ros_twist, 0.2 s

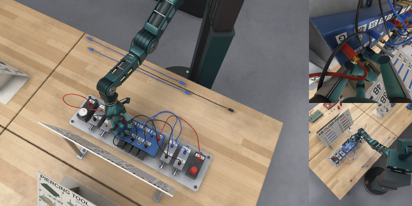R 369 542 74, -33 72 -62, -26 56 79, 22, tips 0 29 106, 13 8 153, -12 7 152. Base. Camera 272 968 1233, -4 -44 -90, -100 4 2

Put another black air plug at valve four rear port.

twist: {linear: {x: 0.000, y: 0.000, z: 0.000}, angular: {x: 0.00, y: 0.00, z: 0.00}}
gripper: {position: 0.034}
thumb: {thumb_x: 0.000, thumb_y: 0.000, thumb_z: -0.009}
index: {index_x: 0.023, index_y: 0.017, index_z: 0.000}
middle: {middle_x: -0.024, middle_y: 0.012, middle_z: -0.005}
cmd_vel: {linear: {x: 0.000, y: 0.000}, angular: {z: 0.00}}
